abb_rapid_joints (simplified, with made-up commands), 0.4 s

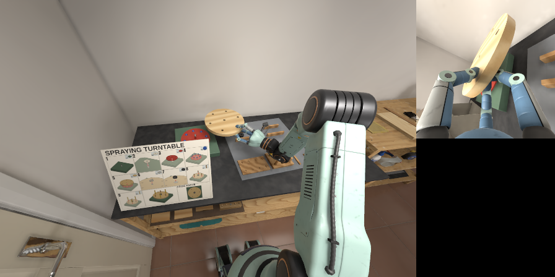R joints 26 45 112 113 84 16, 568 -38 158, 76 65 -5, -3 -4 -100, 8, tips 0 -18 145, 5 6 141, -6 6 141. Torso joints 274. Base. Camera 51 199 692, 66 -10 -74, -14 -99 0
MoveAbsJ [25.8,44.6,111.9,113.0,84.0,15.7], v10, fine, tool0;
g_MoveTo 7.5;
Set_thumb [0.0,-18.4,144.6];
Set_index [5.4,6.4,141.2];
Set_middle [-5.8,6.3,141.1];
Set_torso [273.6];
Set_base [0.0,0.0,0.0];

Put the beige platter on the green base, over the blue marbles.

MoveAbsJ [16.3,42.9,117.2,120.8,83.9,10.5], v300, fine, tool0;
g_MoveTo 16.1;
Set_thumb [0.0,14.1,121.1];
Set_index [-3.1,-17.6,128.5];
Set_middle [2.2,-16.8,129.8];
